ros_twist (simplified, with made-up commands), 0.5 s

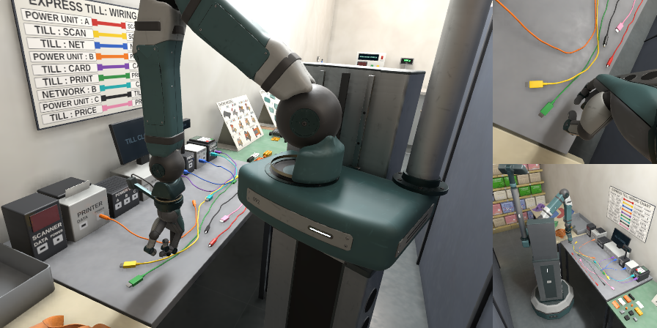R 228 -266 862, 59 12 -80, -78 -16 -60, 8, tips 17 30 106, 18 64 108, 7 44 74. Base. Camera 522 288 1343, -68 -64 -36, -70 72 5

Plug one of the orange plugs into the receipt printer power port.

twist: {linear: {x: 0.000, y: 0.001, z: 0.000}, angular: {x: 0.00, y: 0.00, z: 0.00}}
gripper: {position: 0.000}
thumb: {thumb_x: 0.030, thumb_y: 0.047, thumb_z: 0.008}
index: {index_x: 0.008, index_y: -0.030, index_z: 0.006}
middle: {middle_x: -0.002, middle_y: -0.014, middle_z: -0.007}
cmd_vel: {linear: {x: 0.000, y: 0.000}, angular: {z: 0.000}}
